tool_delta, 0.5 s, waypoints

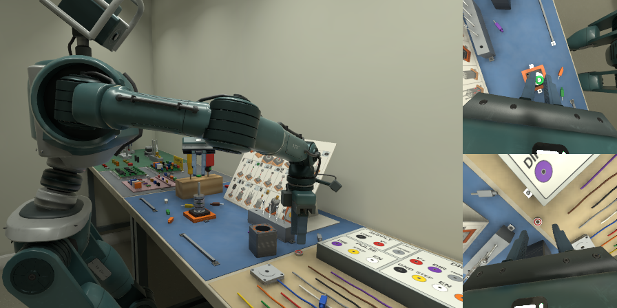R 172 329 752, -1 100 -1, 5 -1 -100, 49. L -107 229 1021, 4 86 -50, -100 1 -5, 17. Base. Camera 386, 0 16 99, 100 -1 0

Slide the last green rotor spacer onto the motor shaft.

R500500500 L489501517500500500496 B500500500
